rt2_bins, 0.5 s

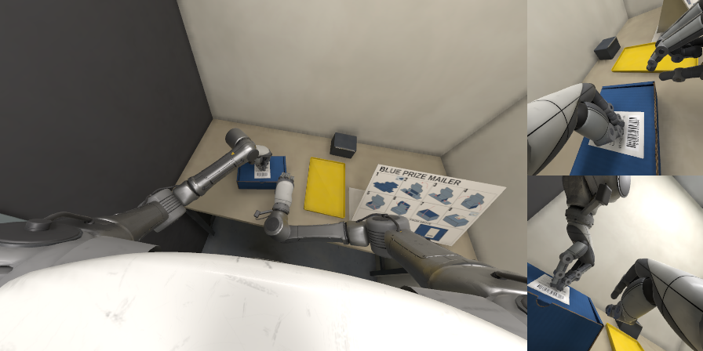R 526 -22 913, 79 -9 -60, 60 -7 80, 4, tips 16 36 134, 17 66 135, 7 47 80, -11 43 71. L 597 83 874, -14 0 -99, -68 73 10, 0, tips 17 -41 134, 25 -52 135, 6 -52 134, -11 -55 131. Base. Head 8 58. Camera 123 10 1582, 52 8 -85, 14 -99 0

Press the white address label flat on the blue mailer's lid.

0 128 128 128 128 128 128 244 128 128 128 128 128 128 128 128 128 128 128 128 111 126 142 128 128 128 255 128 128 128 128 128 128 128 128 128 128 128 128 128 128 128 128 128
